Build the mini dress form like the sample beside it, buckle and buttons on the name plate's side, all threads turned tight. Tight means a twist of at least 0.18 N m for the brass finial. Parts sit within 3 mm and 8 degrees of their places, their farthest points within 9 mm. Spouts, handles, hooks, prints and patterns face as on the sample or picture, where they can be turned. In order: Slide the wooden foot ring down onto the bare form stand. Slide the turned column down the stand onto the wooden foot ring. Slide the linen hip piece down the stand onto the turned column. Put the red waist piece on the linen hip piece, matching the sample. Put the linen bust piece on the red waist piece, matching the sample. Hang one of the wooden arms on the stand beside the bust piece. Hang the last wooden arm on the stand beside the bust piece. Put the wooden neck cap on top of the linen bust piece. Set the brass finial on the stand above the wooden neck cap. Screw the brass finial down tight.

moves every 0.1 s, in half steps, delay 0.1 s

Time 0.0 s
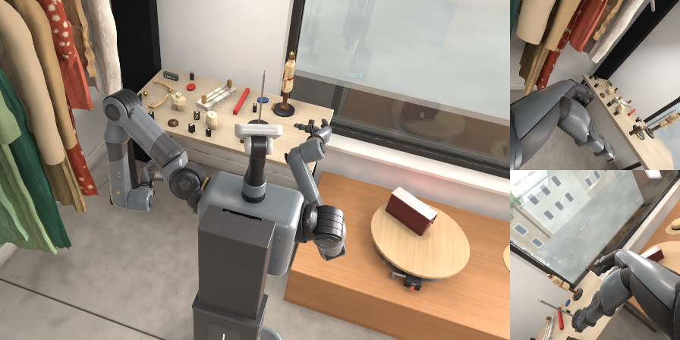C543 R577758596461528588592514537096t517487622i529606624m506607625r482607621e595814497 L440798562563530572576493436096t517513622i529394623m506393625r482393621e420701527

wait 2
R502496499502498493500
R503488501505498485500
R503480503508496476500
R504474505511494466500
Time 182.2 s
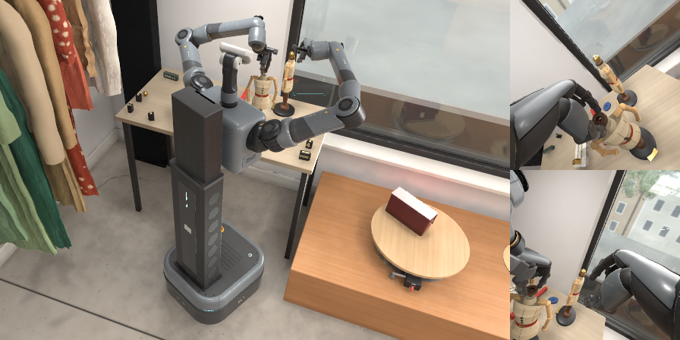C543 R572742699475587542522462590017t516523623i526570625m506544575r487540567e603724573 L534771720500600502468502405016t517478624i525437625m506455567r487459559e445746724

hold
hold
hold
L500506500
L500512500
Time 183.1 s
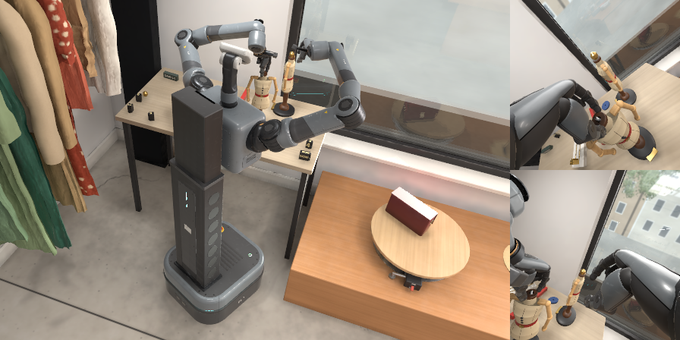C543 R572742699475587542522462590017t516523623i526570625m506544575r487540567e603724573 L534775720499600502468502405016t517478624i525437625m506455567r487459559e444747724

hold
Lt500495499i500505499
Lt500498500i500502500
Lt500501500i500499500
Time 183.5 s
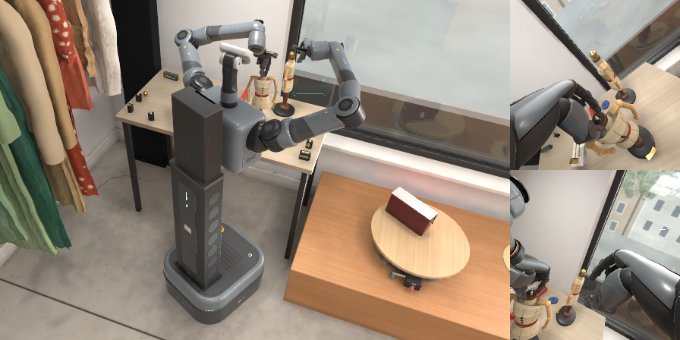C543 R572742699475587542522462590017t516523623i526570625m506544575r487540567e603724573 L534776720499600502468501405016t516478624i525437625m506455567r487459559e444747724

Li500499500
Lt500502500i500498500
Lt500503500i500498500
Lt501505500i501493500m500500501r500500501
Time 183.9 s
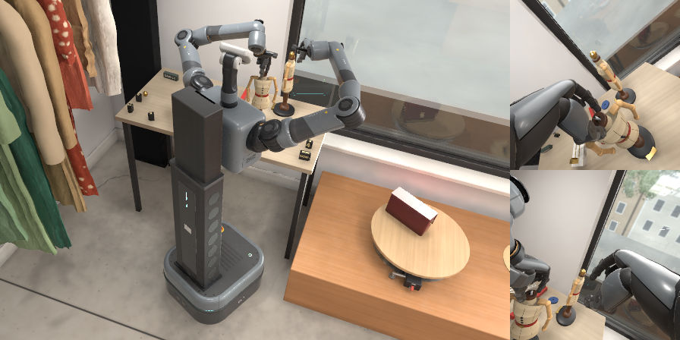C543 R572742699475587542522462590017t516523623i526570625m506544575r487540567e603724573 L534776720499600502468501405018t516480624i525435625m506455567r487459559e444747724

Lt501509500i501488500m500501504r500501504
Lt500507500i501488500m500500505r500501505
Lt500502500m500500505r500501505
Lm500500504r500500503
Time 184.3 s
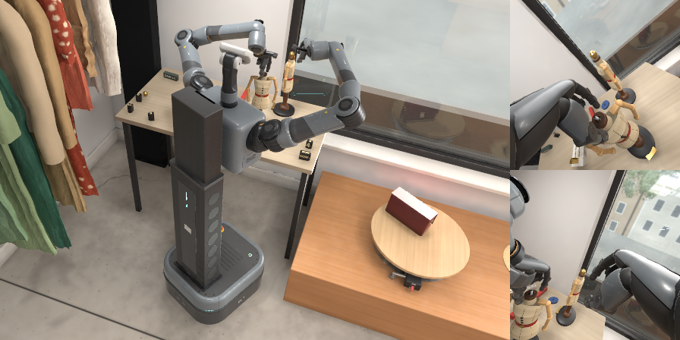C543 R572742699475587542522462590017t516523623i526570625m506544575r487540567e603724573 L534776720499600502468501405032t517488624i526423625m506456570r487460563e444747724

Lr500500502
hold
Lm500500501
L501496497
L504488492
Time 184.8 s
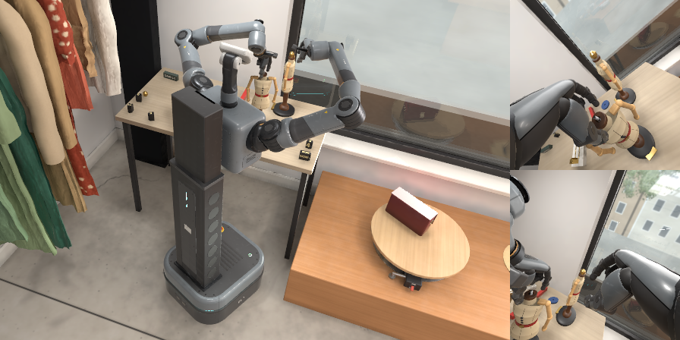C543 R572742699475587542522462590017t516523623i526570625m506544575r487540567e603724573 L534776720499600502468501405032t517487624i527420625m506456574r487460566e444747724

L505480485
L508468476
L509456467e526468497
L511456466e524456491
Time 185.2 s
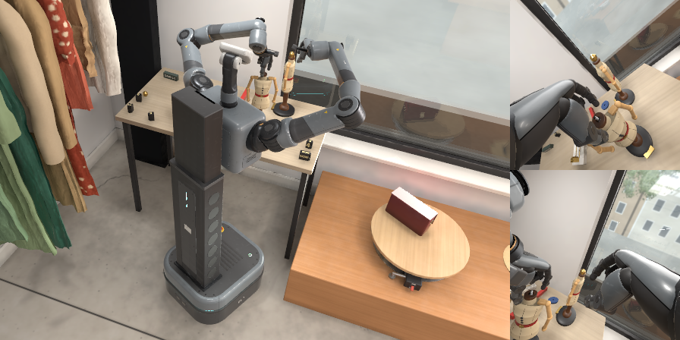C543 R571742699475587542522462590017t516523623i526570625m506544575r487540567e603724573 L535771717500600502468501405032t517487624i527420625m506456575r487460566e447746724

L508462471e520462490
L505472479501500502500e517474494
L504480488e511480494
L502490495
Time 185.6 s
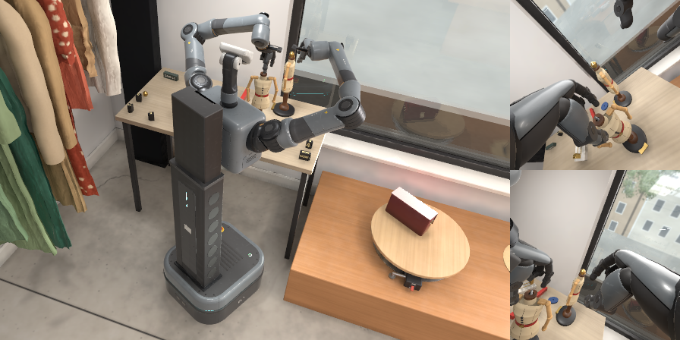C543 R572742699475587542522462590017t516523623i526570625m506544575r487540567e603724573 L537763711499600502468501405032t517487624i527420625m506456575r487460566e452738723

hold
hold
hold
Lt500503500i500496500m500500504
Lt500510501i501489501m500498521
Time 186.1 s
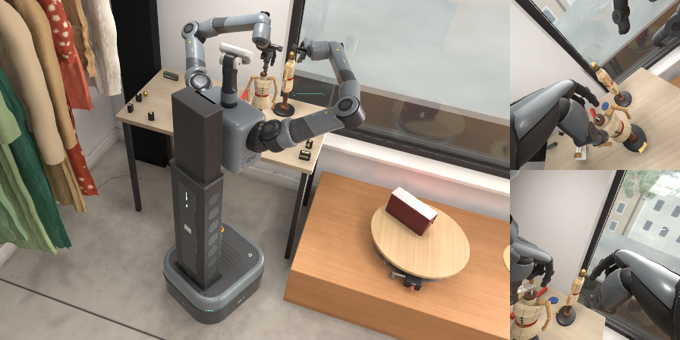C543 R571742699475587542522462590017t516523623i526570625m506544575r487540567e603725573 L537762710499600502468501405033t517487624i527420625m506456575r487460566e452737722

Lt500519500i502479500m500477541
Lt500521498i502480498m500445542
Lt500515497i501487497m500447525
Lm500466507
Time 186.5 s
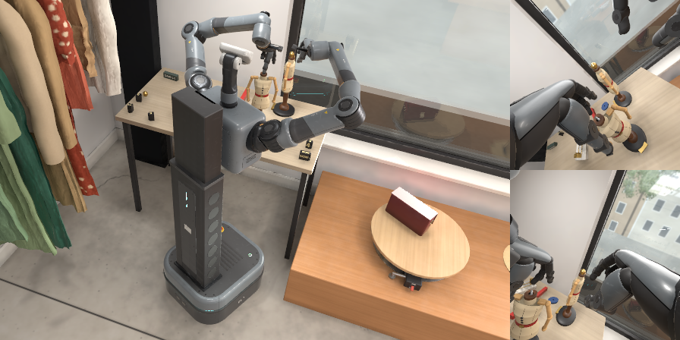C543 R572742699475587542522462590017t516523623i526570625m506544575r487540567e603725573 L537762710499600502468501405083t517508623i529397625m506419623r487460566e452737722

Lm500483500
hold
L498500501t500498501i500503501m500503499
L485506506502496499500t500492501i499508501m500511499e478492493
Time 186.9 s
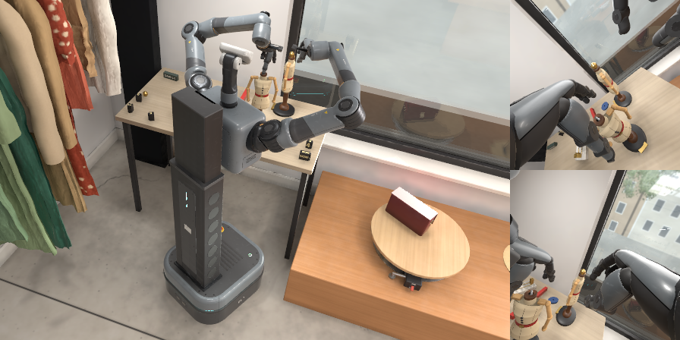C543 R572742699475587542522462590017t516523623i526570625m506544575r487540567e603725573 L537762710499600502468501405096t516513622i529394624m506394625r487460566e452737722

L469512514504492499500t500488502i499511501m500511500e455490487
L448520526509486495500t500487501i499512500m500512500
L431528538511480494500i499511500m500505500
L423534552513474495500i500504500m500505500
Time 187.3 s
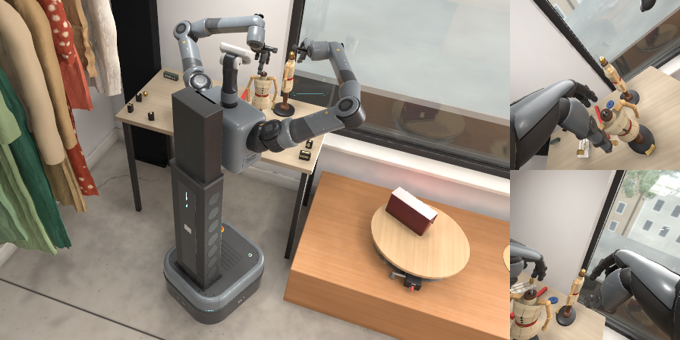C543 R572742699475587542522462590017t516523623i526570625m506544575r487540567e603724573 L529765714501600506476506403073t517499625i528408625m506409625r487460566e444736720

L425536562513472495500t500496499i500503500m500503500
L429538567513474495500t500501500i500503500m500504500
L432538570513476495500t500499500i500501500m500502500
L432540570511476494500
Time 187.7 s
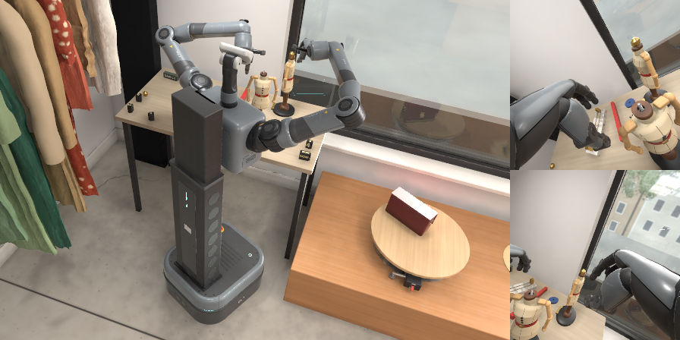C543 R572742699475587542522462590017t516523623i526570625m506544575r487540567e603724573 L512773728503599516495517401066t517496624i527414625m506413625r487460566e425739711

L432544568509476495500t500495500i500501500m500502500r500500499
L429550561509478497500t500498500i500501500m500499500r500500501
L427554551509480497500m500501500r500499500
L424558543507482497500m500499500r500500501
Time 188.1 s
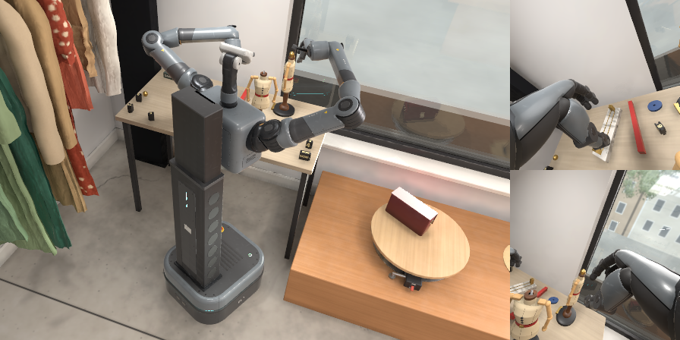C543 R571742699475587542522462590017t516523623i526570625m506544575r487540567e603724573 L497784742503597524513523404063t517493624i527414625m506414625r487460567e411740699

L421560540506482498500
L422560536505484496500e470496443
L420562532505486496500e478496446
L419564528504486499500t500499500e483492453
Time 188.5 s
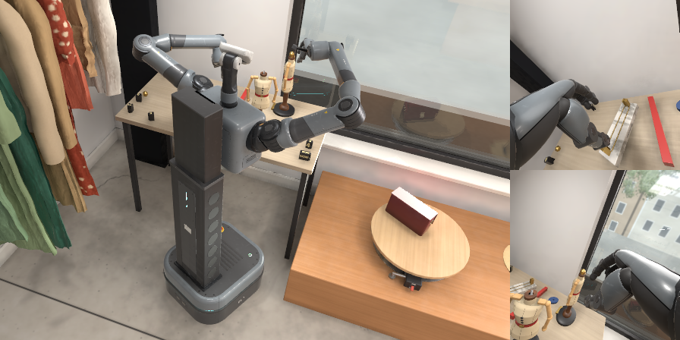C543 R571742699475587542522462590017t516523623i526570625m506544575r487540567e603724573 L479797751502596528525527407063t517493624i527414625m506414625r487460567e403739686

L418564526502488499500e492490460
L420564526501488497500e494490466
L419564524499490498500e497492475
L418564522500492500500e497492482
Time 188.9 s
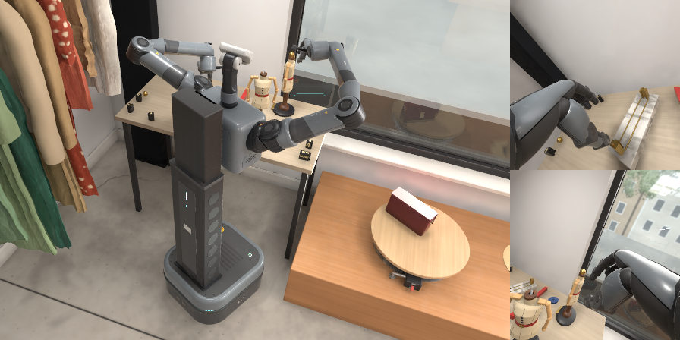C543 R572742699475587542522462590017t516523623i526570625m506544575r487540567e603724573 L461811756501596529533527410063t517493624i527414625m506413625r487460567e401737676

L417564523498494501500e500492489
L417562523497494499500e502494495
L415560523497494499500e503496501
L412556522496496500500e502498506
